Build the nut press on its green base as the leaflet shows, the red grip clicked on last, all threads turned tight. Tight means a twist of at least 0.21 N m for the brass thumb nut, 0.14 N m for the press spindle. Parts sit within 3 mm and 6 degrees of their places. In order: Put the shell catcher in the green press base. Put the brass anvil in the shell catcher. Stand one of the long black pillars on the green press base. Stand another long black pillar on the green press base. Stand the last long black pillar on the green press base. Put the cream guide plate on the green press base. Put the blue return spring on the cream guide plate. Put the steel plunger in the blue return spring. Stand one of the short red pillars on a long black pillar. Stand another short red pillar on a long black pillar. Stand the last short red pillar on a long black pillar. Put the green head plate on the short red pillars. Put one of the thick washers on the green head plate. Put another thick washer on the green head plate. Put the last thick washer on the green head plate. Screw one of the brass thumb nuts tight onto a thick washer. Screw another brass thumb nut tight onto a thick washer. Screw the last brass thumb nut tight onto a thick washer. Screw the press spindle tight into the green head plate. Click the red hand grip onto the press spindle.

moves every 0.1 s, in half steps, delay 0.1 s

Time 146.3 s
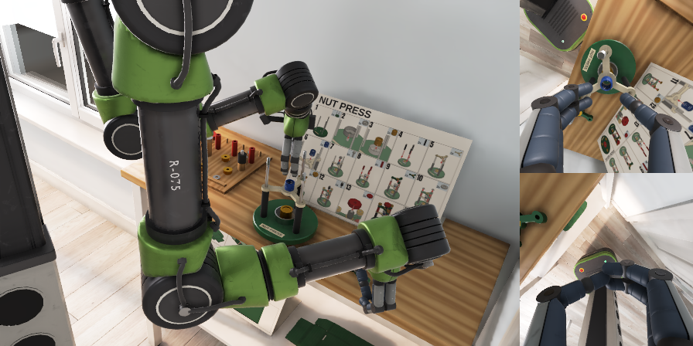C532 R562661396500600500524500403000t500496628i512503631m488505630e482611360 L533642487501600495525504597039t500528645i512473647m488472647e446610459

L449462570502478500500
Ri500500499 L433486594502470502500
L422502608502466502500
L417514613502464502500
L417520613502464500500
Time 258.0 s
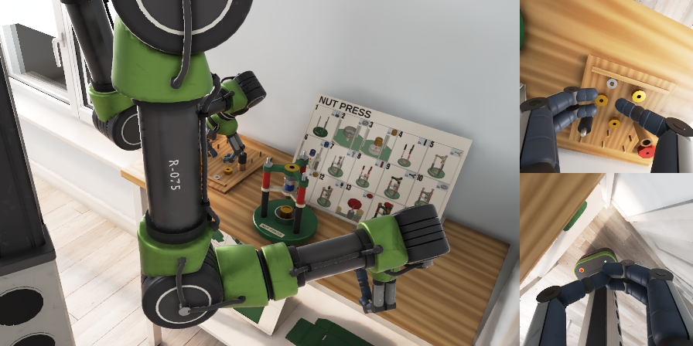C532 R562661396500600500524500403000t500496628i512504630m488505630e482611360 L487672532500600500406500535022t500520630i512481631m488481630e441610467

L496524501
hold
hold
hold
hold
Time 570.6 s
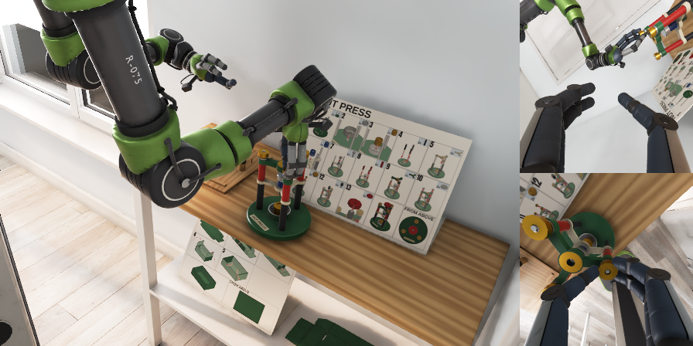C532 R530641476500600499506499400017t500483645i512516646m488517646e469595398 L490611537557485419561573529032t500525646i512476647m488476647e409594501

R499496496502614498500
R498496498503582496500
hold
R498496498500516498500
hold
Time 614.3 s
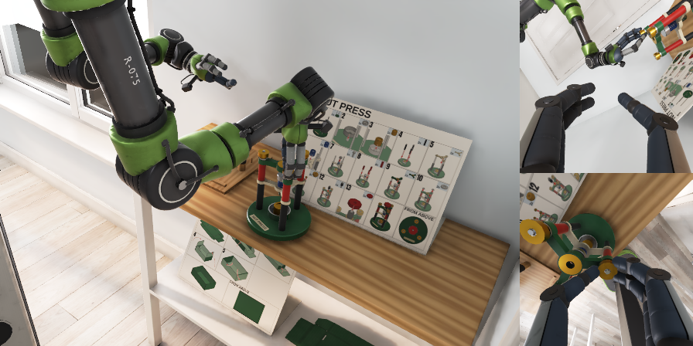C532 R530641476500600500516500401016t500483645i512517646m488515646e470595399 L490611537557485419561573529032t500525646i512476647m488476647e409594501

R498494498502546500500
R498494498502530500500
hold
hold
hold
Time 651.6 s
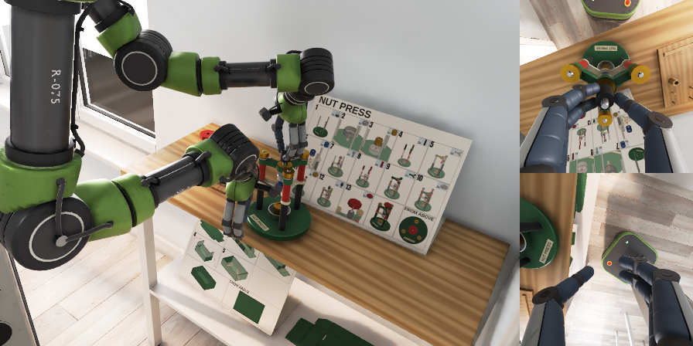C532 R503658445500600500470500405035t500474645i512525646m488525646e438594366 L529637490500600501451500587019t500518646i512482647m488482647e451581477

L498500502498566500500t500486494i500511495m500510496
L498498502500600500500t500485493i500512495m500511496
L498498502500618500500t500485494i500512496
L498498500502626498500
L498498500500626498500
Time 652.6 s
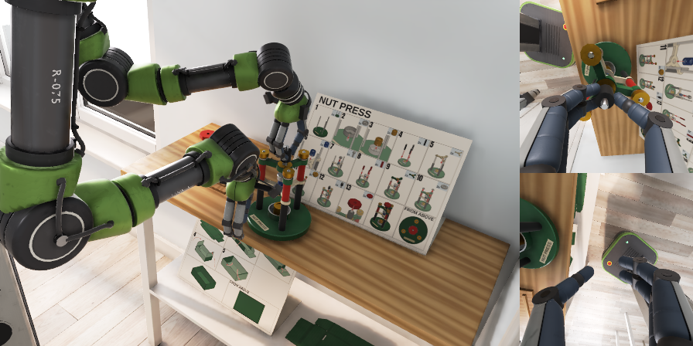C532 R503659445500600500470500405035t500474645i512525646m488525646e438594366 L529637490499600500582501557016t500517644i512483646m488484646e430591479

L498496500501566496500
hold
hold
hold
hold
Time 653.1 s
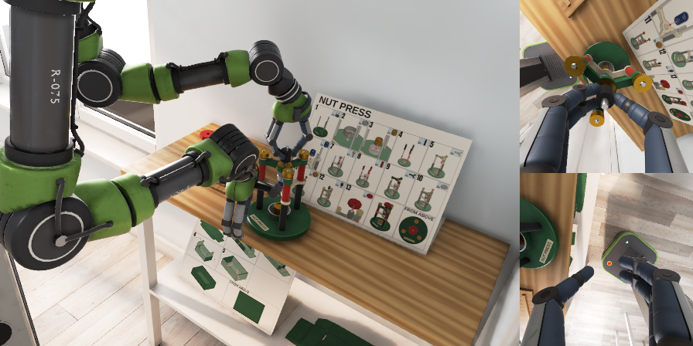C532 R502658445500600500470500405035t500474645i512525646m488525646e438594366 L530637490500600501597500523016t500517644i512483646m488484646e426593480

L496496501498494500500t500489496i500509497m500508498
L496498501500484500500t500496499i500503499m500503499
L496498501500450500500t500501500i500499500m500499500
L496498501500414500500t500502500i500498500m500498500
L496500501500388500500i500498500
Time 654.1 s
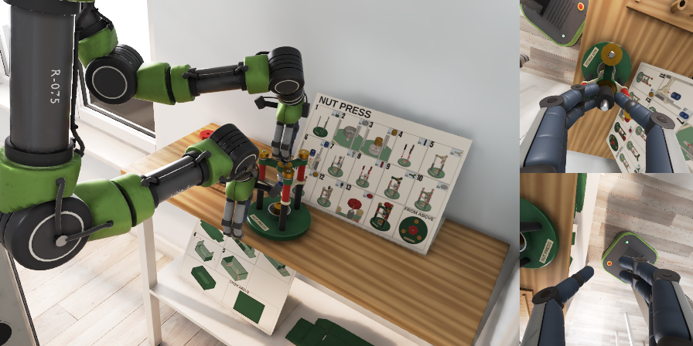C532 R502658445500600500470500405035t500474645i512525646m488525646e438594366 L529637490500600499531501595022t500520645i512481647m488481646e436589477

L498496500502372500500
L496498501502380500500
L496498501502414500500
hold
L496498501500482500500
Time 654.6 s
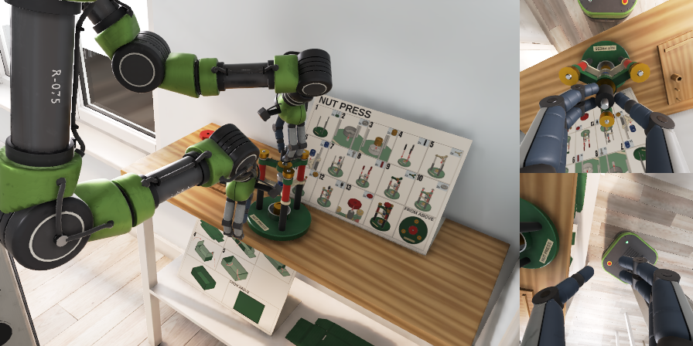C532 R503659445500600500470500405035t500474645i512525646m488525646e438594366 L529637490500600500453500588022t500520645i512481647m488481646e450582477

hold
hold
hold
L498498500500504500500t500497501i500505500m500499500
L498498500500506500500
L498498500500508500500t500496500i500501500
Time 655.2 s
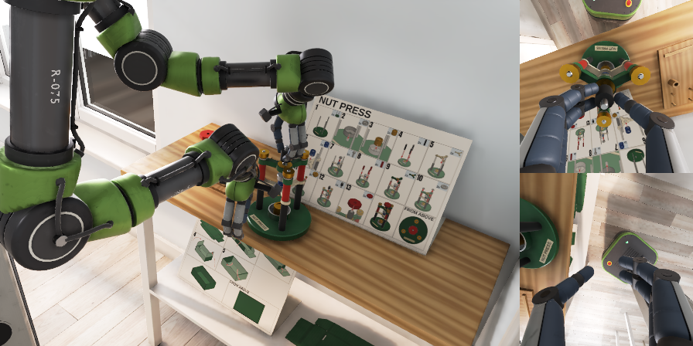C532 R502658445500600500470500405035t500474645i512525646m488525646e438594366 L529637490500600500450500586022t500519645i512481647m488481646e451581477

L498498500500516500500i500503499m500502500
L498500500500548500500t500492496i500508497m500507498
L500500500500584500500t500486494i500513495m500512496
L500498500500610500500t500490496i500509497m500508498
L500498500500622500500m500506498
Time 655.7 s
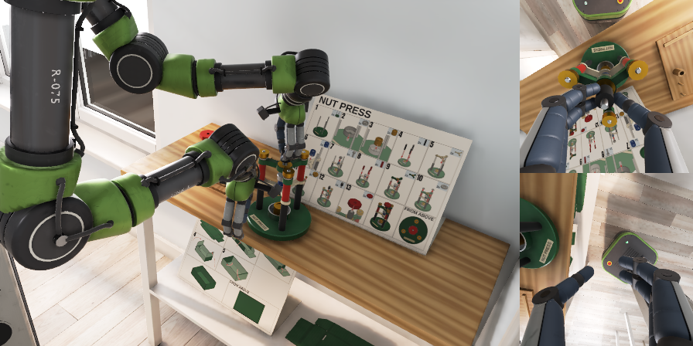C532 R502659445500600500470500405035t500474645i512525646m488525646e438594366 L529637490500600500471500596017t500517645i512483646m488482646e447583477

L498498500500626498500t500489496i500509497m500507498
L498498500500628498500t500487494i500511496m500508497
L498496500500628498500t500486494i500512496m500510497
L498496500500628498500
L498496498500626498500
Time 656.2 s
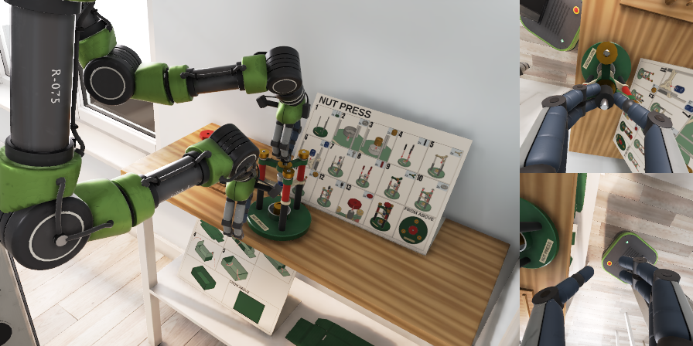C532 R502658445500600500470500405035t500474645i512525646m488525646e438594366 L529638490499600500556501583017t500517645i512484646m488483646e434590478

L498496498500620498500
R496498499 L498496500500586498500
L498496500500548498500
hold
hold
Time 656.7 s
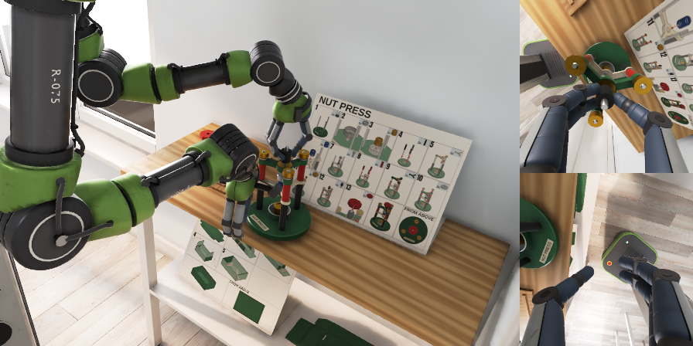C532 R502658445500600500470500405035t500474645i512525646m488525646e438594366 L530638490500600501597500525017t500517645i512484646m488483646e427593480

Lt500490496i500508497m500506498
hold
hold
Li500508497
L496494499
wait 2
L496496499500494500500t500492497i500506498m500505498
L496496499500484500500t500497499i500502499m500502499
L496496499500450500500t500501500i500499500m500499500
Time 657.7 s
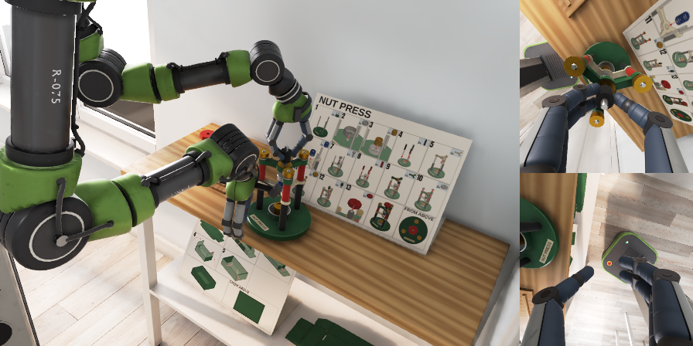C532 R502658445500600500470500405035t500474645i512525646m488525646e438594366 L530638490500600500597500523017t500517645i512483646m488483646e427593480

L496496499500414500500t500502500i500498500m500498500
L494498499500388498500i500498500m500498500
L496500501500376498500
L498500502502374498500m500499500
L500498502502372500500m500501500
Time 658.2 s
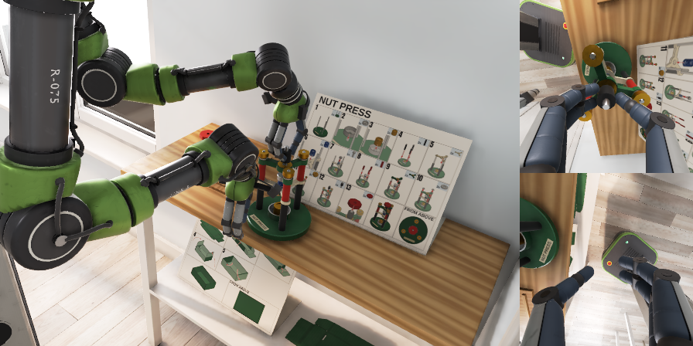C532 R502658445500600500470500405035t500474645i512525646m488525646e438594366 L529637490500600499563501578023t500521645i512481647m488480646e433590478

L498496500502372500500m500501500
L498496500500372500500
L496498499502372500500
L496498499502380500500
L496496501502414500500
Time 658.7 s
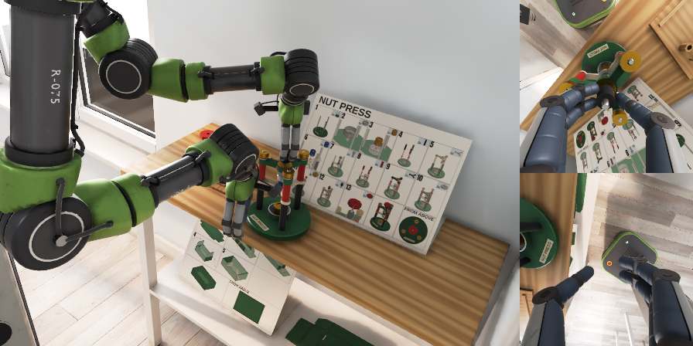C532 R502658445500600500470500405035t500474645i512525646m488525646e438594366 L529637490500600499486501599022t500520645i512481647m488481646e445585477

hold
L496498501500482500500
hold
hold
hold
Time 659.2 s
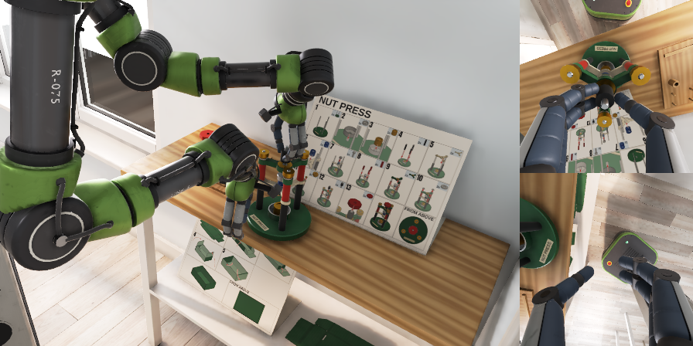C532 R502658445500600500470500405035t500474645i512525646m488525646e438594366 L529637490500600500450500586022t500520645i512481647m488481646e451581477

L498498500500502500500t500496500i500505500m500499500
L498498500500506500500
L498498500500508500500t500499501i500505500
L498498500500516500500t500496498i500504498m500504499
L498500500500548500500t500490496i500508497m500509498
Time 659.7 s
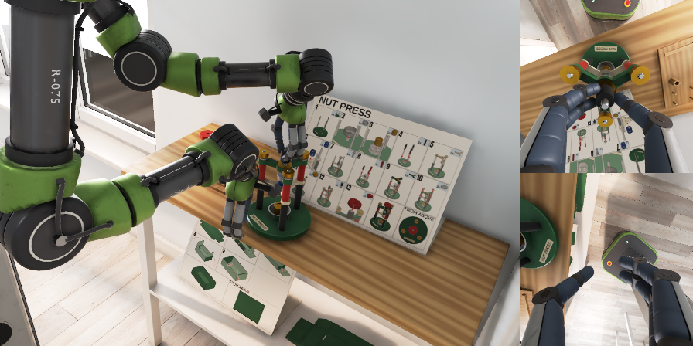C532 R502658445500600500470500405035t500474645i512525646m488525646e438594366 L529637490500600500452500588020t500519646i512483647m488480646e451581477

L500500500500584500500t500485493i500512495m500512496
L500498502500612500500i500511496
L500498500500622500500t500485494i500511496m500511497
L500498500500626498500
L500498500500628498500t500488496i500509497m500509498
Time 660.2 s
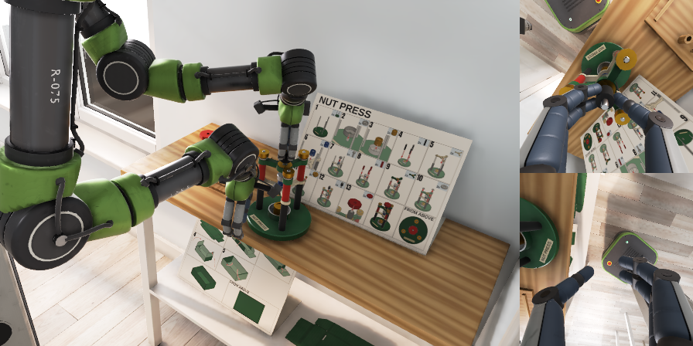C532 R502658445500600500470500405035t500474645i512525646m488525646e438594366 L529637490499600499514501599016t500517644i512485646m488483646e442586477

L498496498500628498500t500486495i500510496m500510497
L498496498500628498500i500511496
L498498498500626498500t500487495i500509497m500509497
L498498498500620498500t500485494i500510496m500510496
L498496498501586496500
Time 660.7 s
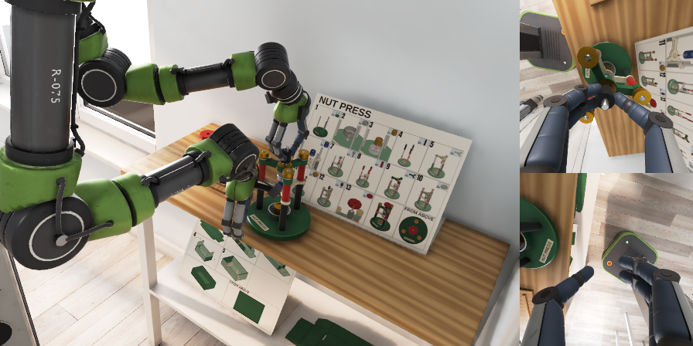C532 R502658445500600500470500405035t500474645i512525646m488525646e438594366 L529638490499600500587501550016t500518645i512485646m488483646e429592479

L498496498501548496500
Lt500487495i500508497m500508497
Lt500486495i500509497m500509497
Lt500485494i500510496m500510496
Lt500487495i500508497m500509497
L496496497498496500500t500494498i500504499m500504499
L496498499498492500500t500501500i500501500m500501500
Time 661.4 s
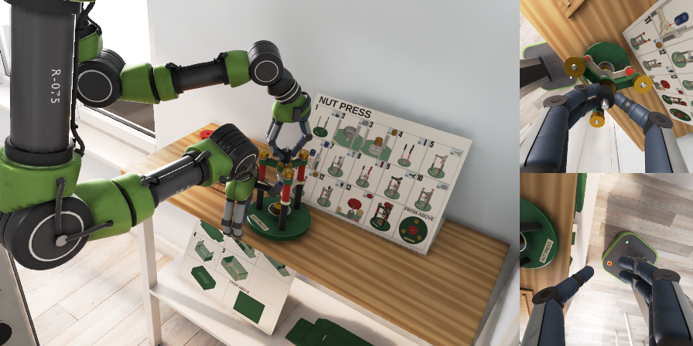C532 R502658445500600500470500405035t500474645i512525646m488525646e438594366 L529638490500600501597499523017t500518645i512485646m488483646e426593480

L496498497500468500500t500502500i500499500m500499500
L496500499500432502500t500502500i500498500m500498500
L498500500500400502500
L498500502500380500500m500499500
L498500502502374498500
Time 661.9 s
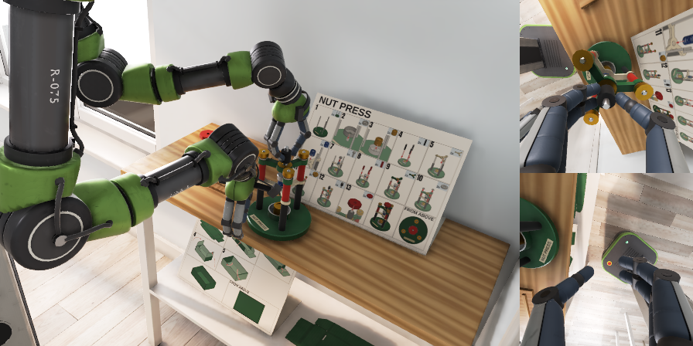C532 R502658445500600500470500405035t500474645i512525646m488525646e438594366 L529638490499600499586501551022t500521645i512483647m488481646e428592479

L498498500502372498500
L498498500502372500500
L498496500502372500500
L498496500502372500500
L498496500502374500500t500499500
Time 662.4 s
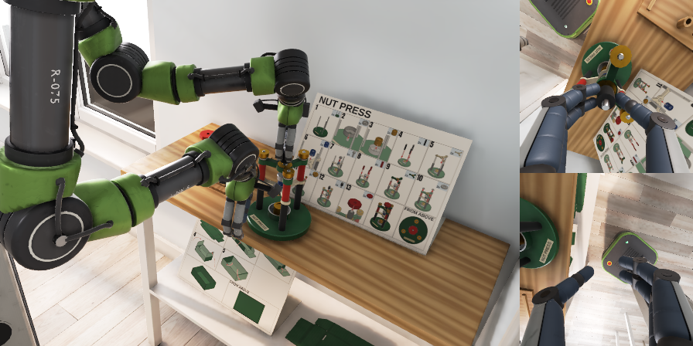C532 R502658445500600500470500405035t500474645i512525646m488525646e438594366 L529638490500600499513501599022t500521645i512483647m488481646e440587477

L496498501502396500500
L495498503500434500500
hold
L496498501500490500500
hold
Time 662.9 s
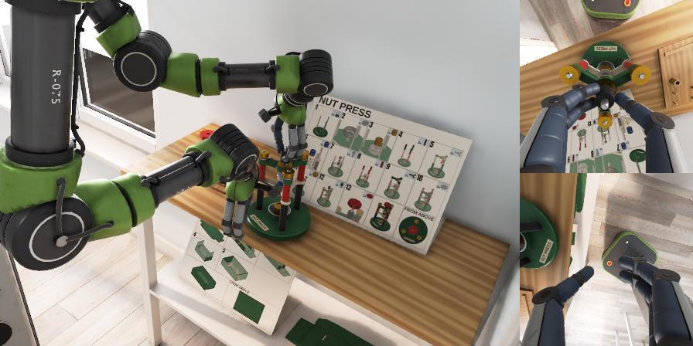C532 R502658445500600500470500405035t500474645i512525646m488525646e438594366 L529638490500600500451500587022t500520645i512482647m488481646e450581477

L498498500
Li500501499
hold
hold
hold
L498500500
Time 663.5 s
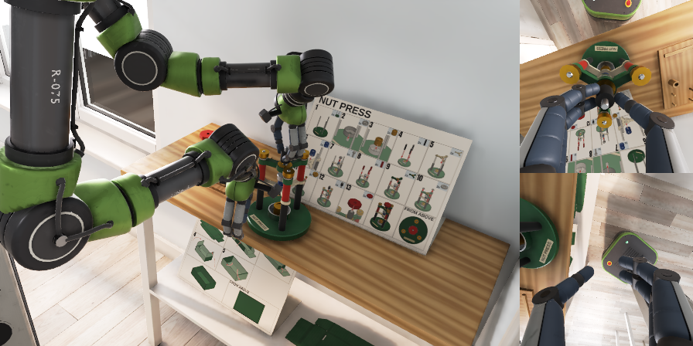C532 R502658445500600500470500405035t500474645i512525646m488525646e438594366 L529638490500600500450500586022t500520645i512482646m488480646e451581477

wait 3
L498498502500502500500t500496500i500499500m500505500
L498498502500504500500
L498498502500508500500t500501500
L498500500500516500500t500498499i500503500m500502499
L498500500500548500500t500492497i500508498m500507497
L498500500498584500500t500489496m500508497
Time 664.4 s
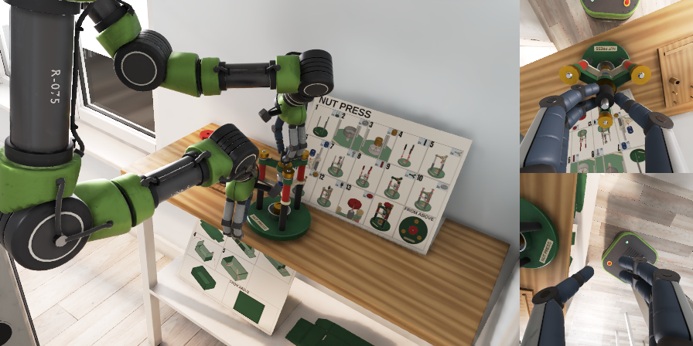C532 R502658445500600500470500405035t500474645i512525646m488525646e438594366 L529638490500600500453500588020t500519645i512482646m488482647e451581477

L498500500500610500500t500489496
L498498500500622500500t500489496i500507498m500507498
L498498500500626498500t500487495i500508497m500509497
L498498500500628498500t500486495i500509497m500510497
L498498500500628498500t500485494i500510496m500511496
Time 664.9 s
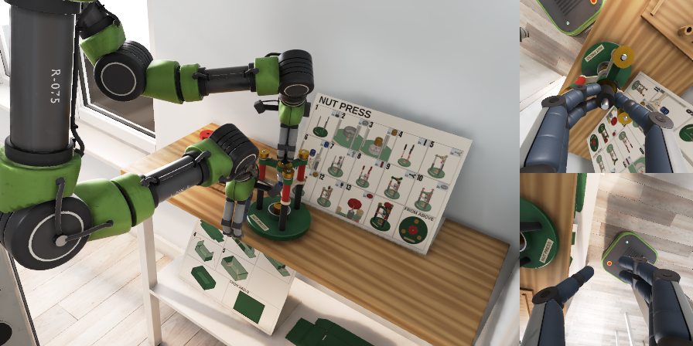C532 R502658445500600500470500405035t500474645i512525646m488525646e438594366 L529638490499600499523501597017t500518645i512484646m488484646e439588477

L498498500500628498500
L498498498500628498500
L498496498500620498500
L498496498501586496500
hold
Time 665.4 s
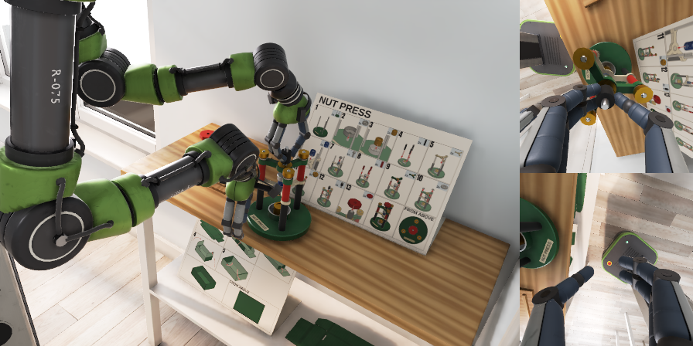C532 R502658445500600500470500405035t500474645i512525646m488525646e438594366 L529638490499600501593501535017t500518645i512484646m488484646e427592480

L498496500498518498500
hold
hold
hold
L498498500500494500500t500492497i500505498m500505498
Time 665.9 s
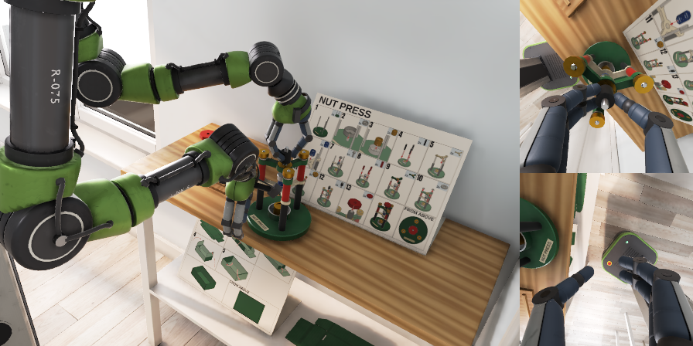C532 R502658445500600500470500405035t500474645i512525646m488525646e438594366 L529638490500600500597500523017t500518645i512484646m488484646e426593480

L498498500500482500500t500501500i500501500m500501500
L496498499500450500500t500502500i500499500m500499500
L496500499500414500500i500498500m500499500
L498500500500388500500
L498500502500376500500i500499500
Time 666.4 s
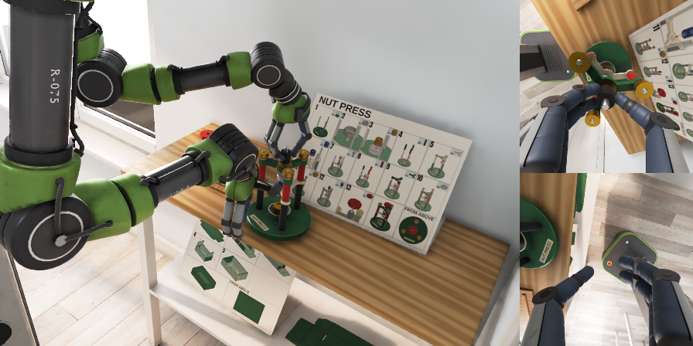C532 R502658445500600500470500405035t500474645i512525646m488525646e438594366 L529638490500600500590501544021t500520645i512483646m488482646e428592480

L498498502502374498500
L498498502502372498500
L498496500502372498500
L498496500502372500500
L498498500502374500500
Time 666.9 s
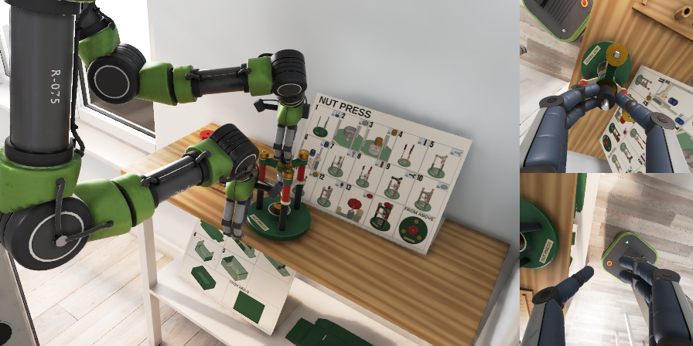C532 R502658445500600500470500405035t500474645i512525646m488525646e438594366 L529638490500600500513500599022t500520645i512482646m488482646e442586477

L496498499502380500500
L496498501500414500500
L496496501500452502500
hold
hold
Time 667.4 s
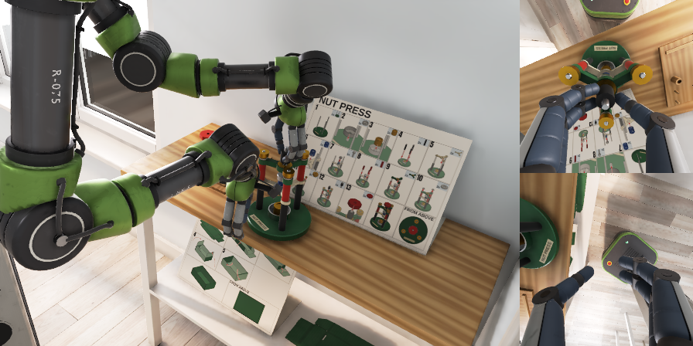C532 R503658445500600500470500405035t500474645i512525646m488525646e438594366 L529638490500600500452500588021t500520645i512482646m488482646e450581477

hold
hold
L498500502500502500500t500497501i500503501m500501500
L496500501500504498500m500500501
L496500499500508498500t500501500i500500501
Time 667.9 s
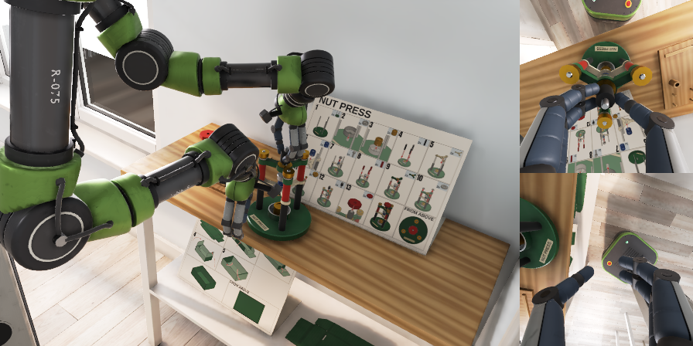C532 R502658445500600500470500405035t500474645i512525646m488525646e438594366 L529638490500600500450500587020t500519645i512482647m488482646e451580477

L498500500500516500500t500496498i500504498m500504498
L500500500500548500500t500490495i500508496m500510496
L500498500500584500500t500488495i500510496m500511496
L500498500500612500500t500491497i500507498m500507498
L498496500500622498500t500491497i500507498
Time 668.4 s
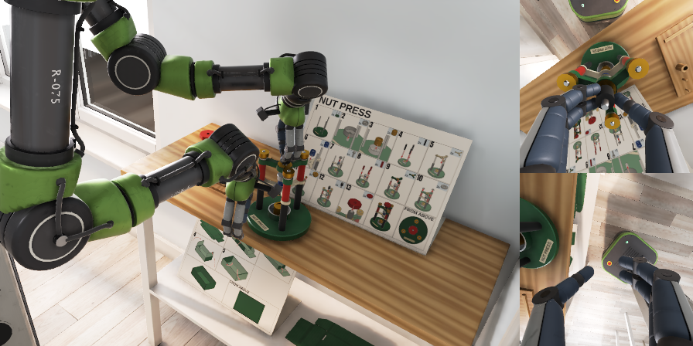C532 R502658445500600500470500405035t500474645i512525646m488525646e438594366 L529638490500600500479500598017t500518644i512484646m488484646e448583477

L498496500500626498500t500490497m500507498
L498496500500626498500t500491497
L498496500500628498500t500489496i500508497m500508497
L498496500500628498500t500488496i500509497m500509497
L498496500500628498500t500486495i500510496m500510496
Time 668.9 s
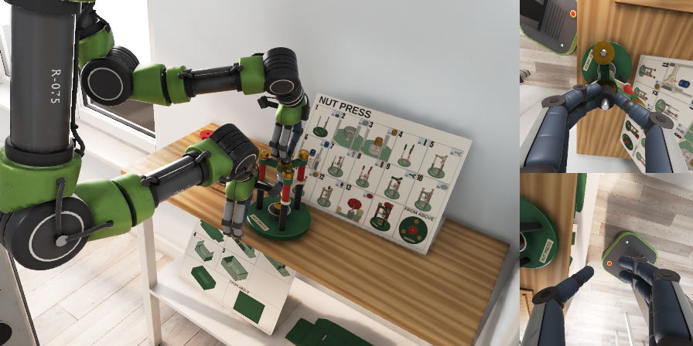C532 R502658445500600500470500405035t500474645i512525646m488525646e438594366 L529638490499600499563501577017t500518644i512484646m488484646e433590478

L498496498500620498500
L500496498500586498500i500511496m500511496
hold
L498494500500518498500
Lt500491497i500507498m500507498
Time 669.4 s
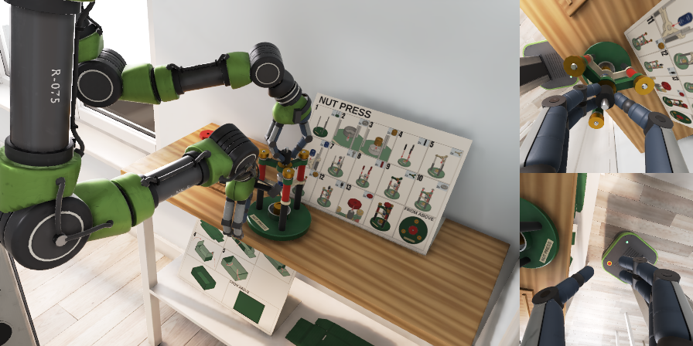C532 R502658445500600500470500405035t500474645i512525646m488525646e438594366 L529639490500600500597500524016t500517644i512484646m488484646e427593480

hold
L498496500
L498496500498496500500t500495499i500504499m500504499
L498498500498490500500t500500499i500501500m500501500
L496498499500468500500t500502500i500499500m500499500
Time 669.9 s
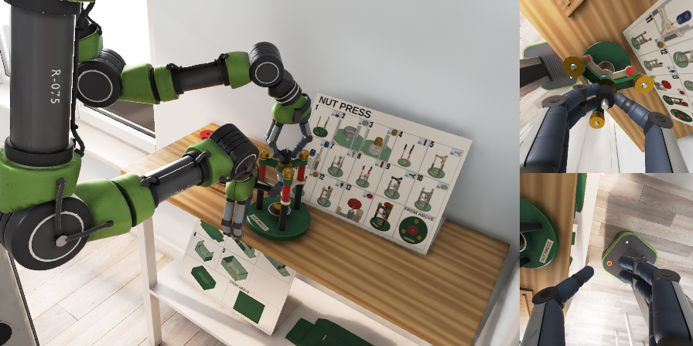C532 R502658445500600500470500405035t500474645i512525646m488525646e438594366 L529638490500600500597500524018t500518645i512483647m488483647e426593480

L496500499500432500500i500498500m500499500
L496500499500400500500m500499499
L498500502500382500500
L498498502502374500500
L498498502502372500500
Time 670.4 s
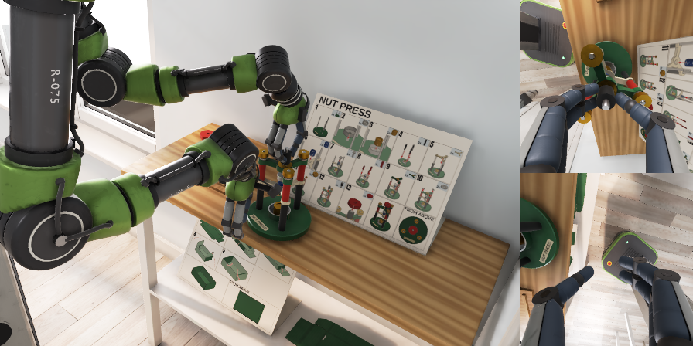C532 R502658445500600500470500405035t500474645i512525646m488525646e438594366 L529639490500600499570501572022t500520645i512481647m488482646e430591479

L498498500502372498500
L498498500502372498500
L498498500502372500500
L496496501500372500500
L496496501502394500500
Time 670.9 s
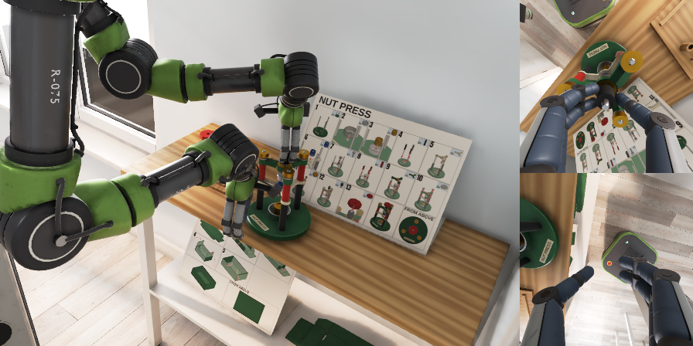C532 R502658445500600500470500405035t500474645i512525646m488525646e438594366 L529639490500600500486500599022t500520645i512481647m488481646e443585476

L496496501502434500500
hold
hold
hold
hold
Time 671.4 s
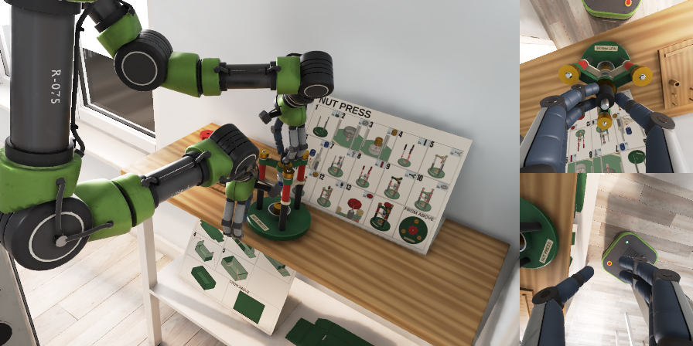C532 R502658445500600500470500405035t500474645i512525646m488525646e438594366 L529638490500600501450499587022t500520645i512481647m488481646e451581477

L498500502498502500500t500497501i500504500m500503501
L498500500498504500500i500505500m500504501
L498500500500508500500t500496501i500505500
L498498500500516500500t500497499i500503499m500502499
L498500500500548500500t500491496i500507497m500506497
L498500500500584500500t500485493i500511495m500511495
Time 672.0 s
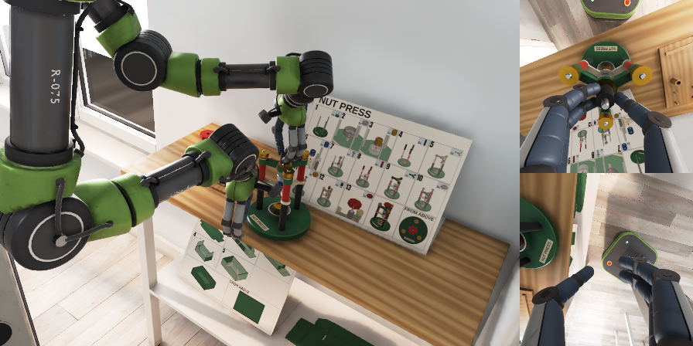C532 R502658445500600500470500405035t500474645i512525646m488525646e438594366 L529638490500600500453500588019t500519646i512483647m488483647e451581477

L500500500500610500500t500485493i500512495
L500498500500622500500t500484493i500512495m500512496
L498496500500626498500i500512496
L498496500500628498500
L498496500500628498500
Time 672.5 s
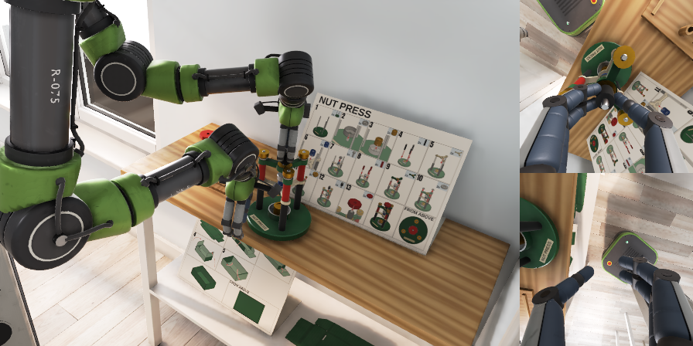C532 R502658445500600500470500405035t500474645i512525646m488525646e438594366 L529639490499600499523501597016t500517645i512484646m488484646e439588477

L498496500500628498500
L498496498500626498500
L498496498500620498500
L498496498501586496500
L498496500501548496500
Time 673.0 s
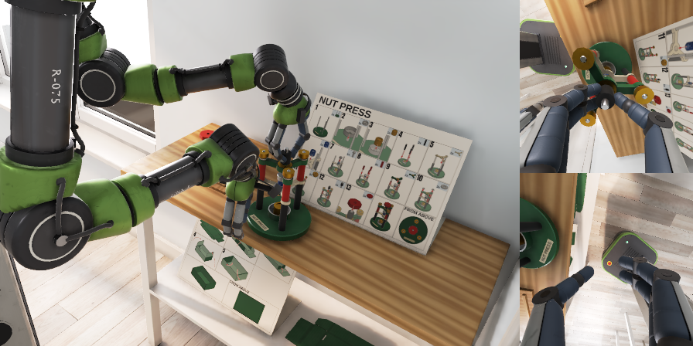C532 R502658445500600500470500405035t500474645i512525646m488525646e438594366 L529639490499600500590501543016t500518645i512484646m488484646e428592480

hold
hold
hold
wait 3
L496494499
hold
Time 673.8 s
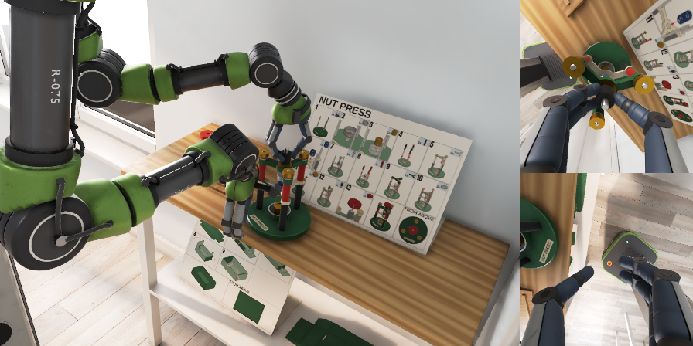C532 R502658445500600500470500405035t500474645i512525646m488525646e438594366 L529639490500600500597500523016t500518645i512484647m488484646e426593480

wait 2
L496494499500494500500t500492497i500506498m500506498
L498496500500484500500t500499500i500501500m500501500
L496496499500450500500t500501500i500498500m500498500
L496496499500414500500t500502500i500497500m500497500
L496498499500388500500
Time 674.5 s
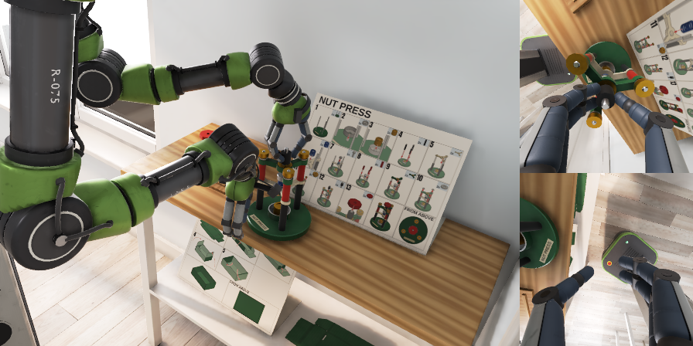C532 R502658445500600500470500405035t500474645i512525646m488525646e438594366 L529638490500600500590500544021t500520645i512483647m488482647e428592479

L498500502500378500500
L498500502500374498500
L498498502502372498500
L498498500502372498500
L498496500502372500500
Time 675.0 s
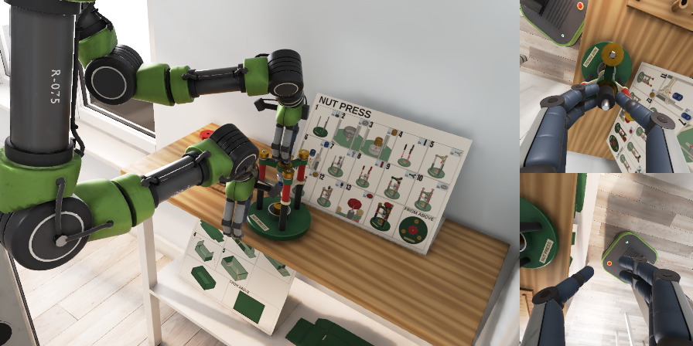C532 R502658445500600500470500405035t500474645i512525646m488525646e438594366 L529639490500600499531501595023t500521645i512481647m488480647e436589477

L498498502500372500500
L498496502500380500500i500498500
L496496501502414500500
L496496501502452502500i500499500
Lm500499500
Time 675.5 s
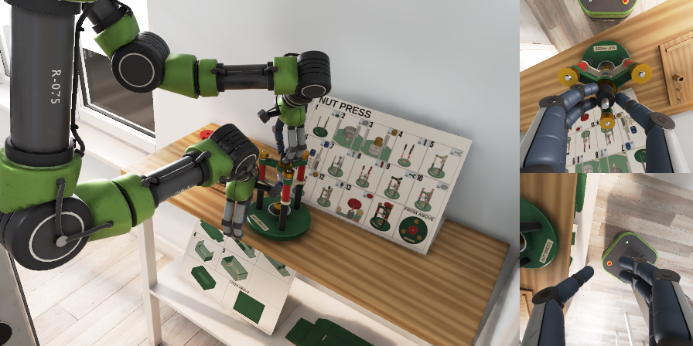C532 R502658445500600500470500405035t500474645i512525646m488525646e438594366 L529638490501600500454500589024t500521645i512480647m488480647e449582477

Lt500501500
hold
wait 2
L498500500
L500502500
hold
